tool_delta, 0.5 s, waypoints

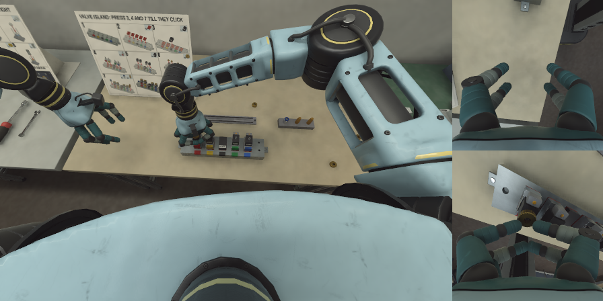R -99 472 241, 5 99 -14, 93 0 38, 13, tips 19 -15 109, 19 14 107, -19 6 109, -19 -6 108. L -350 402 245, 22 98 2, 7 0 -100, 58, tips 19 37 131, 19 -37 131, -19 -36 131, -19 37 131. Base. Camera 568, 0 92 40, 100 0 0

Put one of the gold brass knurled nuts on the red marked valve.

R509481501516499604487t500504498i500497500m500497498r500504497 L500500500500500500501t500500500i500500500m500500500r500500500 B500500500
